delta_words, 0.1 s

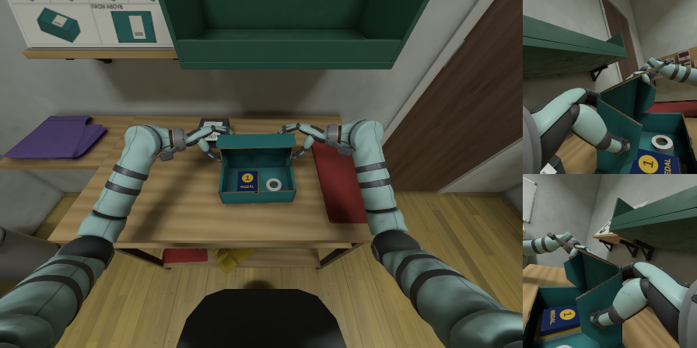R 75 370 379, -70 69 -15, -61 -48 63, 57, tips 13 5 104, 18 76 106, 4 75 105. L -103 371 372, 71 69 -10, -56 48 -67, 60, tips 13 -4 105, 18 -77 105, 3 -75 105. Base. Head 0 43. Camera 1313, 0 80 60, 100 0 0

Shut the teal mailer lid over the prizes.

R left 1 down 23 near 19 tipaway 2 tipleft 2 open 3t500496500i500499500m500500500 L right 2 down 23 near 19 tipaway 3 cw 1 tipright 3 close 1t500500500i500502500m500499500
